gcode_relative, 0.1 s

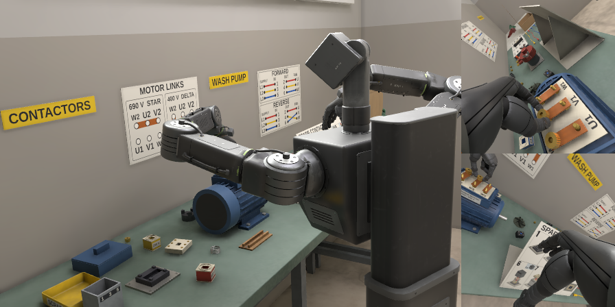R 382 -265 302, 0 0 -100, 100 0 0, 81, tips 13 -10 103, 18 89 104, 3 90 105, -11 90 102, -24 88 86. L 594 20 200, 0 1 -100, -44 90 1, 5, tips 14 -27 104, 13 -52 105, 6 -36 56, -8 -34 50, -18 -33 45. Base. Camera -687 822 599, 82 -52 -23, -55 -84 -7

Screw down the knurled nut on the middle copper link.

T1 G91 G1 X-0.1 Y-0.5 Z-0.1
T2 G91 G1 X-0.2 Y-0.5 Z0.0 A-0.2 B0.3 C-9.1 S0.0
